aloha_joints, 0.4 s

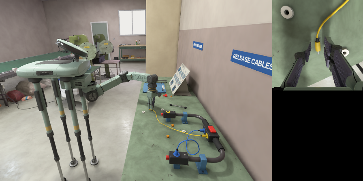R joints -33 108 85 85 72 97 -11, 765 -117 42, 0 0 -100, -69 -73 0, 30. Torso joints 544. Base. Camera 605 -1258 633, 2 93 -36, 100 -3 -2
[-0.570, 1.888, 1.481, 1.492, 1.259, 1.685, -0.198, 0.25, 0.544, 0.000, 0.000, 0.000]

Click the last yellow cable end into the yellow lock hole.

[-0.569, 1.865, 1.513, 1.511, 1.279, 1.647, -0.283, 0.25, 0.544, 0.000, 0.000, 0.000]
